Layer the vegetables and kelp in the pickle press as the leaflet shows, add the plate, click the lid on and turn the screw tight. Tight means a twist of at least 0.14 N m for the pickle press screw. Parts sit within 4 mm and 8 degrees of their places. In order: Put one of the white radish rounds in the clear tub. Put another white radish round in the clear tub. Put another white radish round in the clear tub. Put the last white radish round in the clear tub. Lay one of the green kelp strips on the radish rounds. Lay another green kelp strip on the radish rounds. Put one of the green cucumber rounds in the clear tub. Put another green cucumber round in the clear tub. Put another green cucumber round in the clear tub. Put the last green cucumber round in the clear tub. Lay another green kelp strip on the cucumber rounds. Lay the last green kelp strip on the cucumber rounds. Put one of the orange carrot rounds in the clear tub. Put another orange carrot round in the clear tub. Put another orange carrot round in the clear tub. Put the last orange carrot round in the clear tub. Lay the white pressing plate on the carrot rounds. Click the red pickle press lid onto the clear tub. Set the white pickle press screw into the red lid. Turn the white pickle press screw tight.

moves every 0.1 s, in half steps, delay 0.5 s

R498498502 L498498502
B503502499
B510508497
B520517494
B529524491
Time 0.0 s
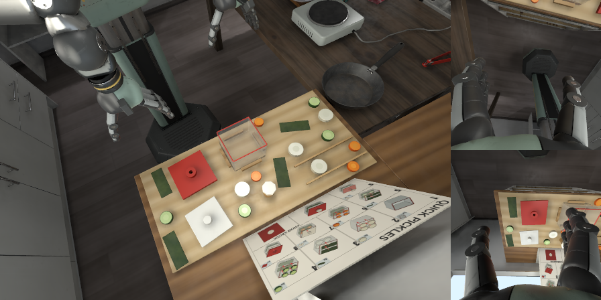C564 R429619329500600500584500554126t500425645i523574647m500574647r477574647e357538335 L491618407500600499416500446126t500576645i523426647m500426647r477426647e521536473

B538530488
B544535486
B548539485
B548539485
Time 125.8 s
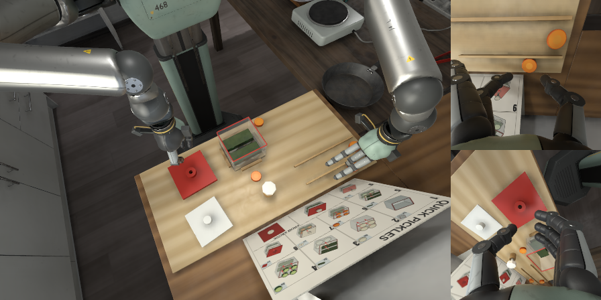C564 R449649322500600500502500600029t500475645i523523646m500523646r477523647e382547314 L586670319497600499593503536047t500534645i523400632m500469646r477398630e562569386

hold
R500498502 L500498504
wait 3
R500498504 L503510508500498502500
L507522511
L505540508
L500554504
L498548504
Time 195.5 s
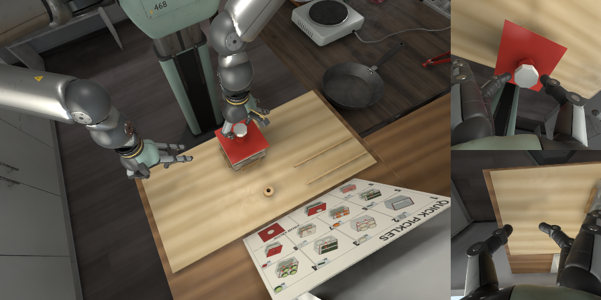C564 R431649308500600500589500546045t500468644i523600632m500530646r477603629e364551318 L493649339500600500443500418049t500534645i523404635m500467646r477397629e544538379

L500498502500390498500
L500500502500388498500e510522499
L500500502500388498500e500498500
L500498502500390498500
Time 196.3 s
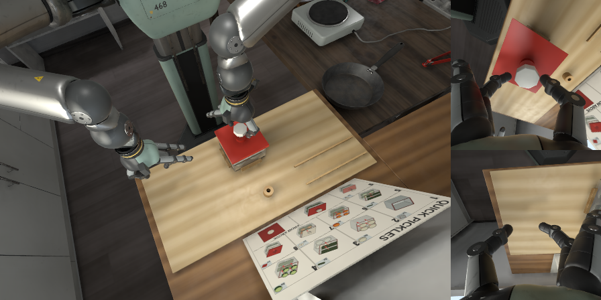C564 R431649308500600500589500546045t500468644i523600632m500530646r477603629e364551318 L493649338499600500589501454049t500534645i523404635m500467646r477397629e548547378

L502498502500390500500e498498500
L502498502500388500500e502504500
L502500504500386498500e502502500
L502498502500396498500t500498500i500493494m500501500
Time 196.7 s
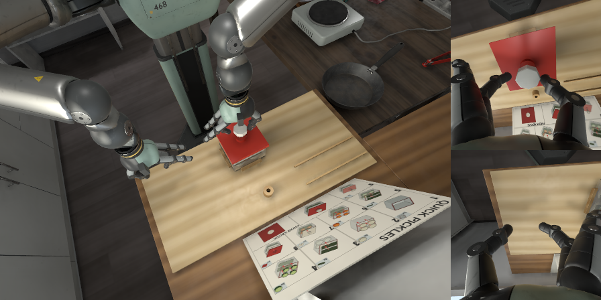C564 R430649308500600500589500546045t500468644i523600632m500530646r477603629e364551318 L493649338500600500593500537049t500534645i523404635m500467646r477397629e548548378

L502498502500436500500t500495500m500505500
Li500494495
L502498504500498500500t500495500m500505500
Lt500501500m500505500
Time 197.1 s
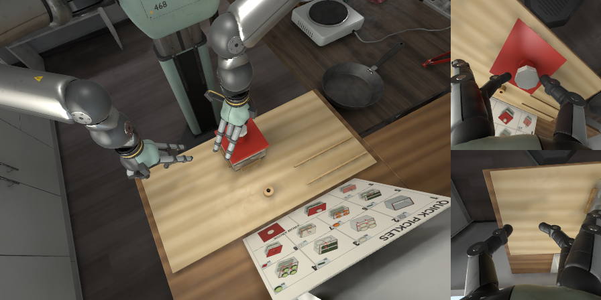C564 R431649308500600500589500546045t500468644i523600632m500530646r477603629e364551318 L493649338500600500534500594049t500534645i523404635m500467646r477397629e548547378

Lm500505500
Lt500495499m500506499r500502501
Lt500489498i500503503m500513496r500505504
Lt500485497i500507506m500518494r500506505
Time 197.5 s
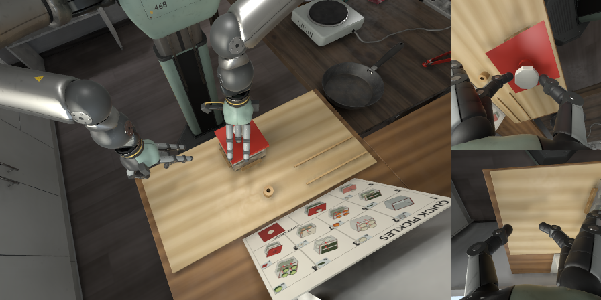C564 R431649308500600500589500546045t500468644i523600632m500530646r477603629e364551318 L493649338499600500507500600041t500531645i523398630m500472646r477397629e549549378

Li500508506m500518494r500506505
Lt500486497i500507506m500520494r500506505
Lt500486496i500506505r500506505
Li500507504r500507504
L500498502500506500500r500507504e494494498
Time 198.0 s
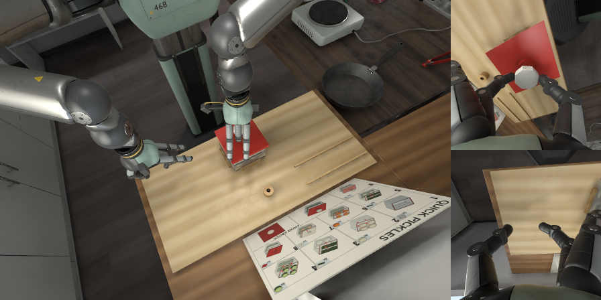C564 R431649308500600500589500546045t500468644i523600632m500530646r477603629e364551318 L493649338500600500507500600037t500530645i523400632m500475646r477401632e549549378

L500500502500546500500i500503502r500507504e492482499
L498500502498590502500r500507504
L498500502498608502500r500507504
L498500502500612502500r500507503e484476499
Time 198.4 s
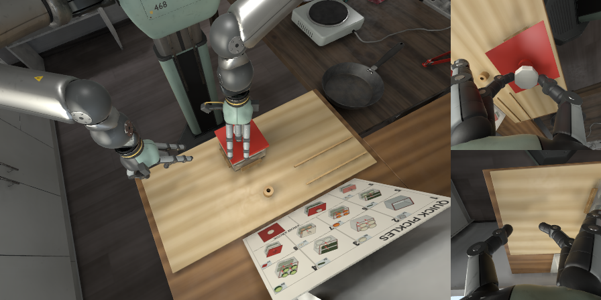C564 R431649308500600500589500546045t500468644i523600632m500530646r477603629e364551318 L493649338500600500507500600037t500529645i523408638m500475646r477408638e549549378

L498500502500612502500
L498500502500612502500m500519494r500504502
L498500504498612502500e482474500
L498500504498612502500
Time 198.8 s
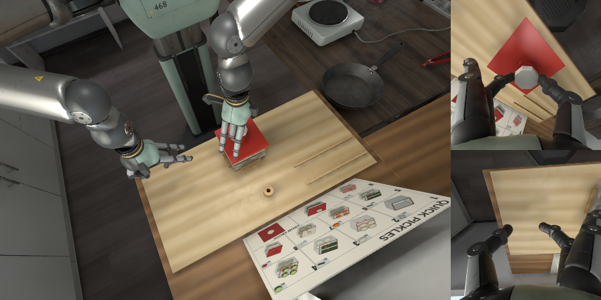C564 R431649308500600500589500546045t500468644i523600632m500530646r477603629e364551318 L493649338500600500558500581037t500529645i523414642m500475646r477417643e547545379

L498500502500612502500e480474500
L498502502500612502500
L498502502500612504500e480476500
L496500504500612504500
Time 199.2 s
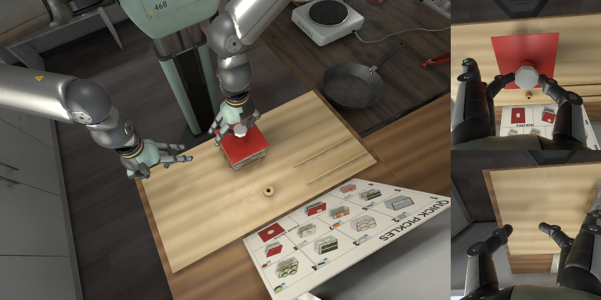C564 R431649308500600500589500546045t500468644i523600632m500530646r477603629e364551318 L493649339500600500599500511037t500530645i523414642m500475646r477422645e544539379

L496502504500612502500
L496502504500614502500e474474502
L496502504500612504500
L496502504500612502500e488494499
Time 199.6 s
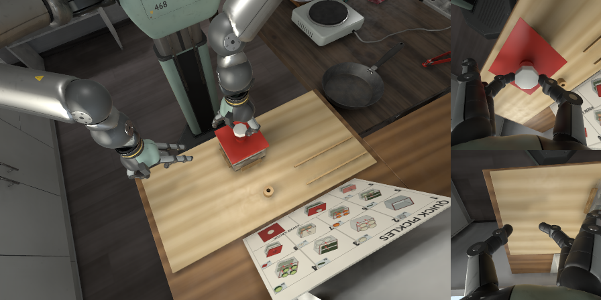C564 R431649308500600500589500546045t500468644i523600632m500530646r477603629e364551318 L494649339500600500574500433037t500530645i523414642m500475646r477423645e540533379

L496502504502612502500
L498502504502612502500e500506496
L496502504500612502500
L496502504500612504500e502506496
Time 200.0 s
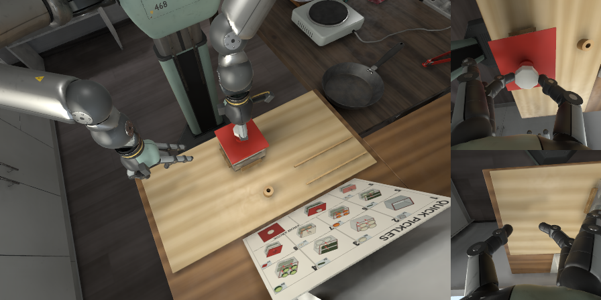C564 R431649308500600500589500546045t500468644i523600632m500530646r477603629e364551318 L494649339500600500499500400037t500529645i523414642m500475646r477423645e535527380

L496502506500612502500e506510497
L498502506500612502500e502508496
L498502504500612502500e502508496
L498502504500612502500e498504496
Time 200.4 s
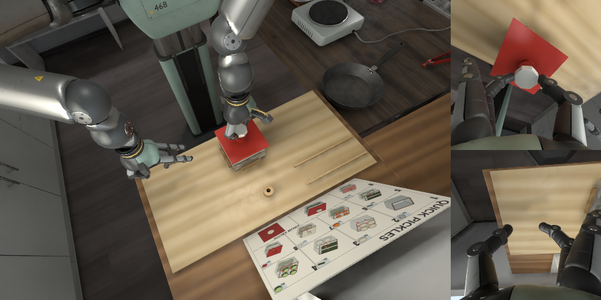C564 R431649308500600500589500546045t500468644i523600632m500530646r477603629e364551318 L494650338500600500425500434037t500528644i523414642m500474647r477423645e534526380

L498502504500612502500
L498502504502604502500t500491498i500498499m500515496
L498502504502564502500t500497499i500499500m500505499
L500500504500522502500t500501500m500500501
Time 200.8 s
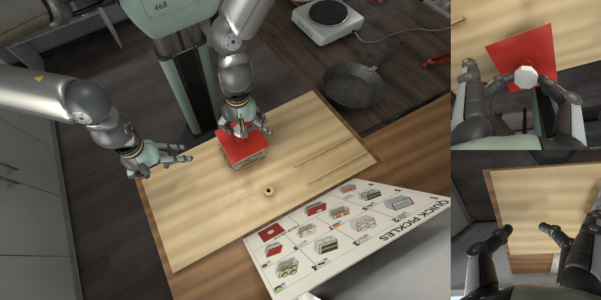C564 R431649308500600500589500546045t500468644i523600632m500530646r477603629e364551318 L494650338500600500401500513037t500528644i523414642m500474647r477423645e534527380

L500500504m500499500
Lt500501500
Lt500501500
Lt500504500m500498500r500498499
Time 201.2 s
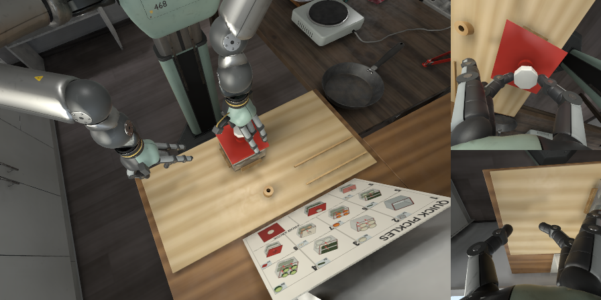C564 R430649308500600500589500546045t500468644i523600632m500530646r477603629e364551318 L493650338500600500433500574038t500528644i523413641m500473647r477423645e531525380

L500500504500500500500t500506500i500493495m500495500r500491495
Lt500505500i500494496r500485491
Lt500503501i500489492r500483490
L502498502500492500500i500491494m500499500r500484490
L502498502500454500500i500488490r500489492
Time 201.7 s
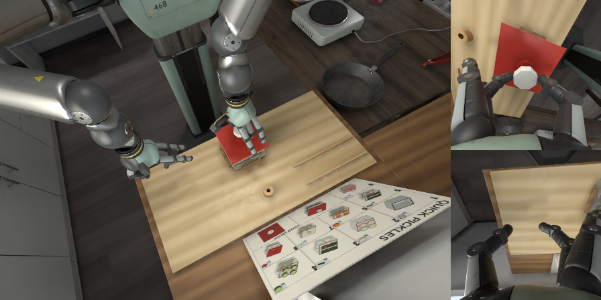C564 R431649308500600500589500546045t500468644i523600632m500530646r477603629e364551318 L493650338499600500434500575042t500530644i523414642m500470647r477423645e531525380

L502498502500412498500i500492493r500493494
L502498504500392498500i500494494
L502498504500388498500i500497497
L502498504500388498500e522526498
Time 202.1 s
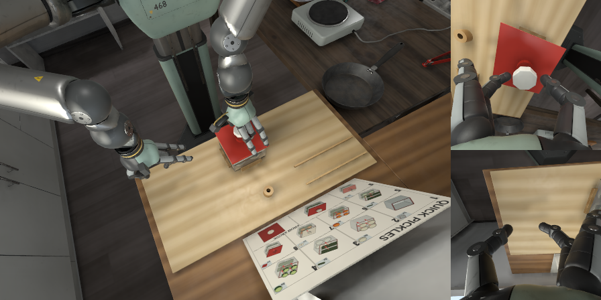C564 R431649308500600500589500546045t500468644i523600632m500530646r477603629e364551318 L493650338499600500432499573051t500535645i523407637m500466647r477405635e531525380

L500498502500388498500
L500498504500388498500
L500498504500388498500i500499500
L502500504500390498500e518524498
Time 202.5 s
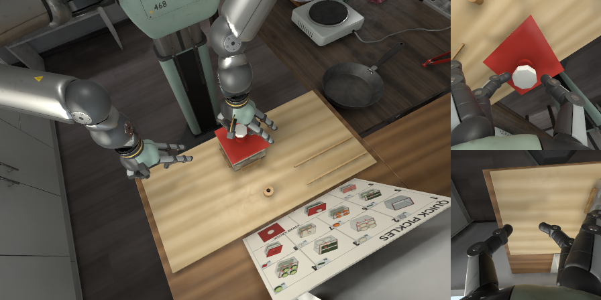C564 R431649308500600500589500546045t500468644i523600632m500530646r477603629e364551318 L493650338500600500400500508051t500535645i523399630m500466647r477398630e537530379

L500498502500388498500
L500498502500388498500
L500500504500388498500
L500498504500388498500
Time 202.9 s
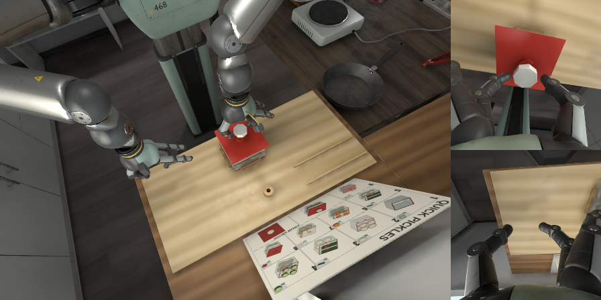C564 R431649308500600500589500546045t500468644i523600632m500530646r477603629e364551318 L493650339500600500428500431051t500535645i523398629m500466647r477398629e542536379

L500498502500388498500e508524497
L500498502500388498500
L500498502500388498500
L500498500500388498500e510522499
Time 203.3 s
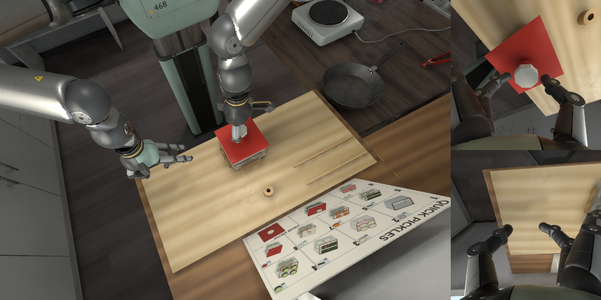C564 R431649308500600500589500546045t500468644i523600632m500530646r477603629e364551318 L493650339500600501504501400051t500535645i523397629m500466647r477398629e546542379

L500500502500388498500e498502498
L500500502500390498500
L500498502500390498500e496500498
L502498502500388500500e496496500
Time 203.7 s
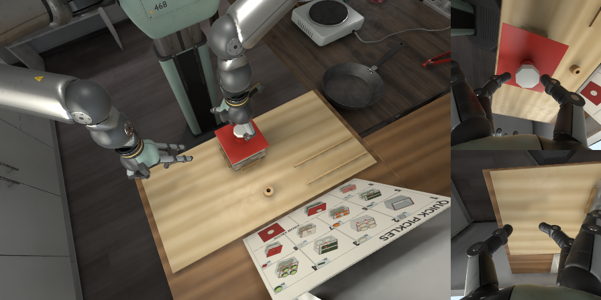C564 R431649308500600500589500546045t500468644i523600632m500530646r477603629e364551318 L493650339500600500577500437051t500535645i523397629m500466647r477398629e548548378

L502498502500388500500e500500500
L502500504500388498500e500498500
L502498502500388498500
L502498502500388498500e504514498
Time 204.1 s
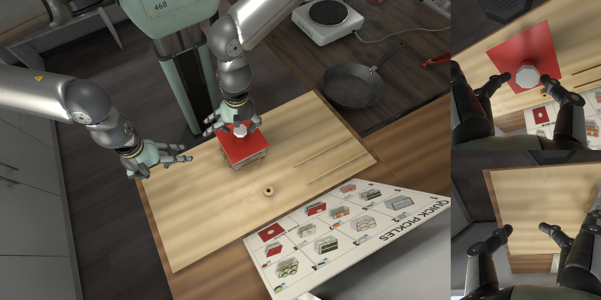C564 R431649308500600500589500546045t500468644i523600632m500530646r477603629e364551318 L493650338500600500599500516051t500535645i523397629m500466647r477398629e548549378

L502498502500394500500t500498500m500502500e498498500
L502498502500436500500t500494500m500505500
L500498504500478500500m500505500
Lt500494500m500505500
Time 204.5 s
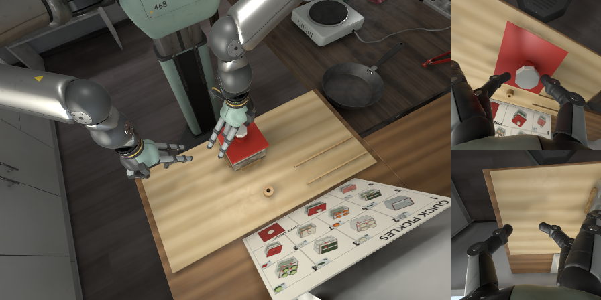C564 R431649308500600500589500546045t500468644i523600632m500530646r477603629e364551318 L493650338500600500554500584051t500535645i523397629m500466647r477398629e548549378

Lt500499500m500506500
Lt500498500m500502500
Lt500494498i500501501m500506498r500501501
Lt500489497i500504503m500513496r500505504
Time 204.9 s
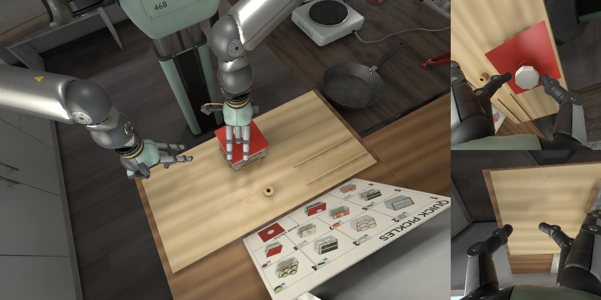C564 R431649308500600500589500546045t500468644i523600632m500530646r477603629e364551318 L493650338500600500506500600044t500532645i523397629m500470647r477398629e548549378

Lt500485496i500506505m500519494r500506505
Li500506505r500506505
Lt500485496i500506505m500519494r500506505
Li500506505r500507505
Li500507505r500507505
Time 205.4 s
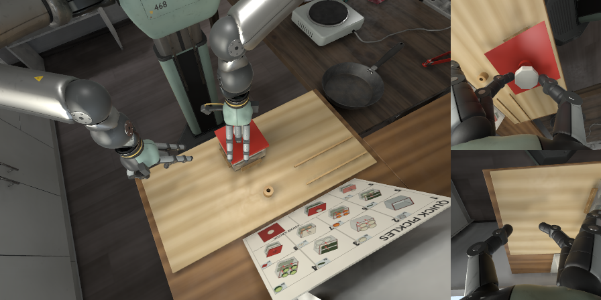C564 R431649308500600500589500546045t500468644i523600632m500530646r477603629e364551318 L493650338500600500506500600038t500530645i523398630m500474646r477399630e548549378

Li500506504r500507504
Lr500507504
L502498502500506500500i500504502r500507504
L502498502500546500500i500504502r500507504e494486500
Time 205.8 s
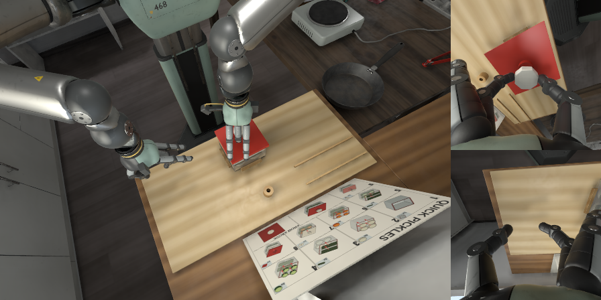C564 R431649308500600500589500546045t500468644i523600632m500530646r477603629e364551318 L493650338500600500506500600037t500529645i523405636m500474646r477406636e548549378

L500500502498590502500i500505503r500507504
L500500502498608502500i500505503e488474501
L500500502500612502500
L500500502500612502500
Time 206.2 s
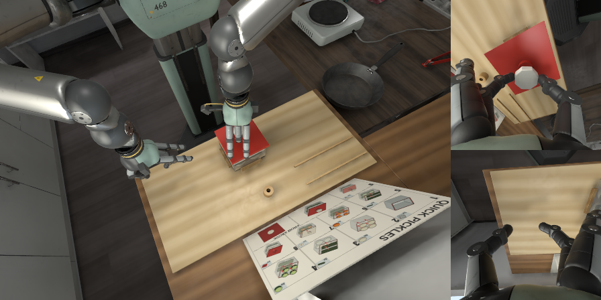C564 R431649308500600500589500546045t500468644i523600632m500530646r477603629e364551318 L493650338499600501508500600037t500529645i523412640m500474646r477415641e548549378

L500500502498612502500e482472500
L498500502498612502500
L498500502500614502500
L498500502500612502500e480474500
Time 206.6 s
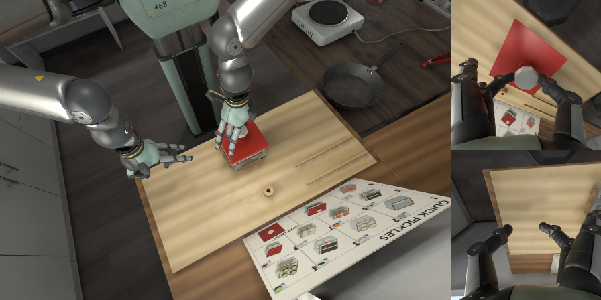C564 R431649308500600500589500546045t500468644i523600632m500530646r477603629e364551318 L493650339500600500573500568037t500529645i523418644m500475646r477421645e546543378

L498500502500612502500
L496500502500614504500e478474502
L496502502500614504500
L498502504500612504500
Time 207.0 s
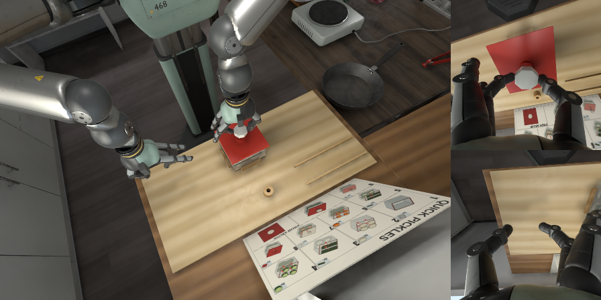C564 R431649308500600500589500546045t500468644i523600632m500530646r477603629e364551318 L493651339500600500600500490037t500529645i523418644m500475646r477422645e542538379

L498502504500614502500e476478500
L496502504500614502500e486490497
L496502504500614502500
L498502506502612504500e500504498
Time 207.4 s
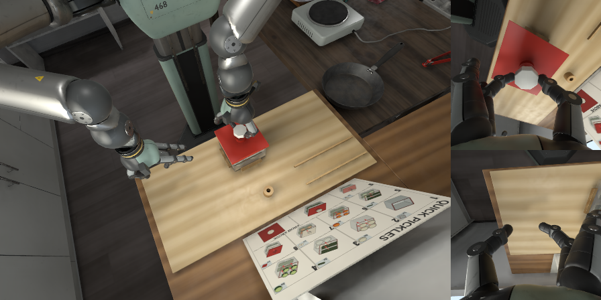C564 R431649308500600500589500546045t500468644i523600632m500530646r477603629e364551318 L494651339500600500559500419037t500529645i523418644m500474646r477422645e538531379

L498502506502612502500e502508498
L496502504500614502500e502508496
L496500504500614502500e502508496
L498502504500614502500
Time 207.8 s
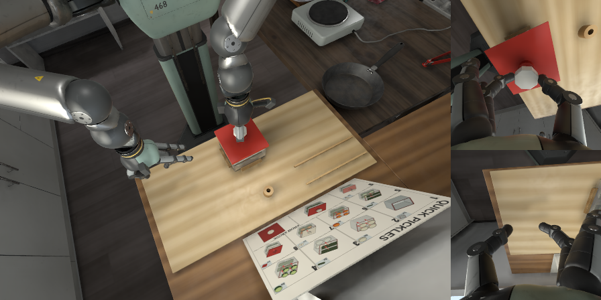C564 R431649308500600500589500546045t500468644i523600632m500530646r477603629e364551318 L494651338500600500478500402037t500529645i523418644m500474646r477422645e534528379

L498502504500612502500e498504498
L498500506500612502500e500506496
L500500504502612502500e504510496
L500502504500612502500
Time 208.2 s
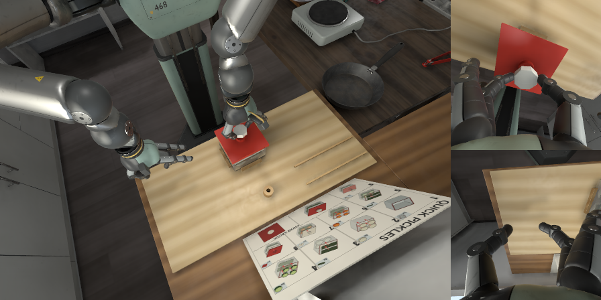C564 R431649308500600500589500546045t500468644i523600632m500530646r477603629e364551318 L494651338500600500412500452037t500528645i523418644m500473646r477422645e535529379

L500502504500602502500t500491498m500516496
L500500504500564502500t500497499m500505499
L502500502500524502500t500501500m500499500
hold
